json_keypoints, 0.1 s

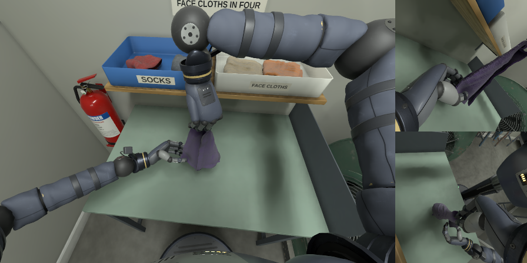R 428 -52 1155, 35 15 -93, -85 -38 -38, 0, tips 16 40 124, 21 52 126, 5 48 125, -13 47 122, -27 48 109. L 437 9 952, -33 -93 -17, -94 34 0, 19, tips 15 -30 124, 21 -66 125, 4 -63 125, -12 -63 122, -28 -63 109. Base. Head -6 52. Camera 125 -7 1488, 62 -6 -78, -10 -100 0
{"right": {"points": [386.7, -70.2, 1265.6, 436.7, -48.5, 1158.3, 419.7, -56.0, 1150.7], "thumb": [16.0, 39.8, 124.3], "index": [21.5, 52.4, 126.2], "middle": [4.7, 48.3, 125.3], "ring": [-12.6, 47.0, 121.7], "little": [-27.2, 48.5, 109.5]}, "left": {"points": [476.9, 120.4, 972.3, 418.6, 15.7, 951.8, 455.7, 2.5, 951.8], "thumb": [15.2, -29.9, 124.2], "index": [21.1, -65.5, 125.1], "middle": [4.0, -62.8, 125.3], "ring": [-12.4, -63.2, 121.6], "little": [-27.8, -63.3, 109.0]}, "base": [0.0, 0.0, 0.000], "head": [-0.098, 0.900]}

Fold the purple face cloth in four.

{"right": {"points": [386.2, -70.0, 1266.0, 436.4, -48.3, 1158.7, 419.5, -55.9, 1151.1], "thumb": [20.6, 76.9, 103.6], "index": [18.8, 29.3, 114.9], "middle": [5.0, 37.7, 119.0], "ring": [-12.6, 47.4, 121.7]}, "left": {"points": [476.9, 120.5, 972.3, 421.9, 14.6, 951.8, 452.3, 3.7, 951.8], "thumb": [15.1, -33.0, 124.3], "index": [21.1, -61.5, 125.1], "middle": [4.1, -57.8, 125.3], "ring": [-12.4, -58.2, 121.6], "little": [-27.8, -58.3, 109.0]}, "base": [-0.1, 0.0, 0.000], "head": [-0.101, 0.899]}
